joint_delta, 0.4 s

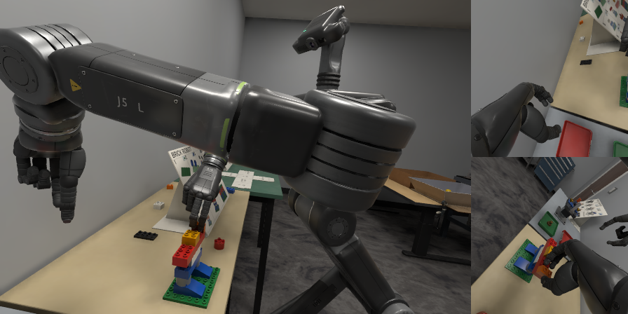R joints 77 11 -91 111 49 -62 29, 350 133 128, 16 -4 -99, 27 96 1, 21, tips 14 27 124, 23 64 125, 5 63 125, -10 42 57, -22 41 52. L joints 81 53 -67 72 105 -74 -44, 560 311 232, 0 0 -100, -51 86 0, 49, tips 15 -15 124, 23 -79 125, 6 -78 125, -10 -40 66, -21 -39 60. Torso joints 305. Base. Camera 362 688 390, -15 -98 -16, -99 13 10

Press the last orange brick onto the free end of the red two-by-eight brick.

R553574545556584485451518t501492500i500510499m501511500r500498507l500498505 L500500500501500500501499t500500500i500499500m500500500r500500499l500501499 B500500500
